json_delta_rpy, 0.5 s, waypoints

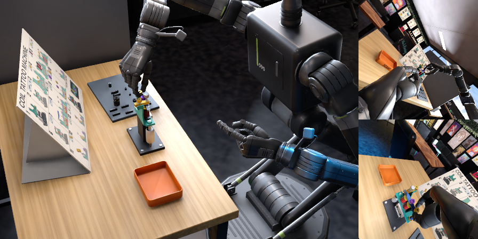R 539 -25 1018, 0 -1 -100, 85 53 -1, 4, tips 15 34 124, 16 61 125, 7 45 63, -10 42 57, -22 42 52. L 335 199 997, 0 -99 13, -100 0 -2, 0, tips 33 -78 95, 29 -110 121, 6 -40 64, -10 -38 59, -22 -38 54. Base. Camera 916 1039 1798, -34 -71 -62, -90 43 0

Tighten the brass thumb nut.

{"right": {"position": {"x": 1.6, "y": 0.1, "z": -0.1}, "rotation": {"roll": 0.3, "pitch": 0.2, "yaw": 6.0}, "grip": 0.00, "thumb": {"thumb_x": 1.3, "thumb_y": 10.6, "thumb_z": -3.0}, "index": {"index_x": 1.8, "index_y": -10.5, "index_z": -3.3}, "middle": {"middle_x": -0.7, "middle_y": -1.6, "middle_z": 5.2}, "ring": {"ring_x": 0.1, "ring_y": -1.2, "ring_z": 3.6}, "little": {"little_x": 1.7, "little_y": -1.6, "little_z": 2.8}}, "left": {"position": {"x": 0.5, "y": -0.3, "z": -0.1}, "thumb": {"thumb_x": 0.0, "thumb_y": 0.0, "thumb_z": 0.6}, "index": {"index_x": -0.3, "index_y": 0.1, "index_z": 0.0}, "middle": {"middle_x": 0.0, "middle_y": 0.0, "middle_z": -0.1}, "ring": {"ring_x": 0.0, "ring_y": 0.7, "ring_z": 0.0}, "little": {"little_x": 0.2, "little_y": -0.4, "little_z": -0.3}}, "base": {"forward": 0.0, "left": -0.1, "turn_left": 0.0}}
